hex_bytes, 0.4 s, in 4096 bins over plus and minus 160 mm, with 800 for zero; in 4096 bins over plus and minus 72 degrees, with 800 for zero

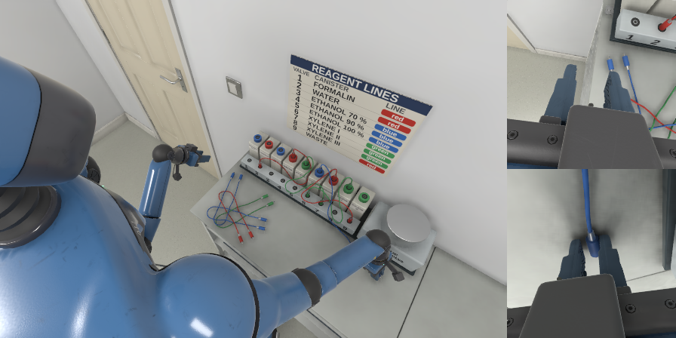R 402 1047 229, 24 94 -24, 78 -4 62, 20. L -267 860 674, 41 74 53, 78 0 -62, 34. Base. Camera 1065, -5 82 57, 100 6 0

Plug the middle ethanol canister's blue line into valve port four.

8057687F1848721828CAB800800800800800800A2E800800800
